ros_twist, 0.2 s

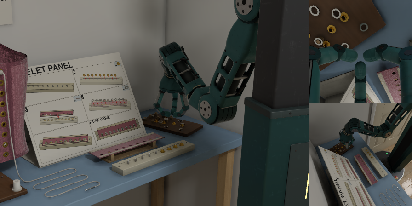R 503 37 813, -1 0 -100, -83 55 1, 12, tips 0 -14 136, 12 7 137, -13 7 137. Base. Camera -1028 729 1391, 88 -36 -30, -37 -93 3

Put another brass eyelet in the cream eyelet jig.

twist: {linear: {x: 0.153, y: -0.092, z: -0.035}, angular: {x: 0.00, y: -0.01, z: -0.74}}
gripper: {position: 0.012}
thumb: {thumb_x: 0.000, thumb_y: 0.000, thumb_z: 0.000}
index: {index_x: 0.000, index_y: 0.000, index_z: 0.000}
middle: {middle_x: 0.000, middle_y: 0.000, middle_z: 0.000}
cmd_vel: {linear: {x: 0.000, y: 0.000}, angular: {z: 0.00}}
